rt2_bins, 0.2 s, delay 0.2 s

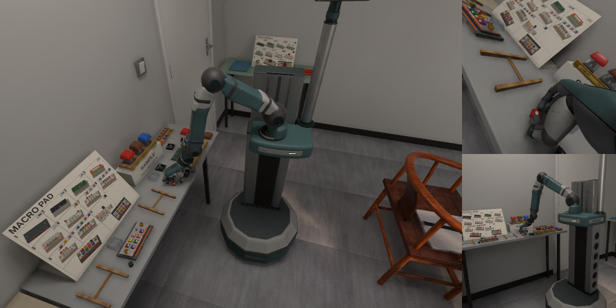R 268 -471 754, 9 -3 -100, 27 -96 5, 8, tips 17 30 107, 18 63 107, 6 43 74. Base. Camera 1049 -47 1691, -75 -12 -65, -16 99 1

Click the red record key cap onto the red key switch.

0 128 128 128 128 128 128 238 128 130 129 128 126 128 128 128 128 128 128 128
